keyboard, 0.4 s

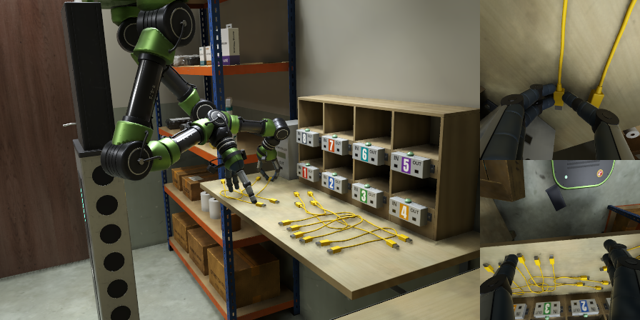R -11 417 1294, 24 97 11, -42 0 91, 126, tips 0 -75 146, 12 74 147, -12 74 147. L 108 524 1831, 9 99 12, -94 5 33, 9, tips 0 12 144, 12 -15 146, -12 -15 146. Base. Camera 1402, -1 23 97, 100 5 0

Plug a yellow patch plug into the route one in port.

L> a4 r18 s4 i2 e1 l4 x9 thumb 0 -4 -4 index 0 4 -3 middle 0 3 -3
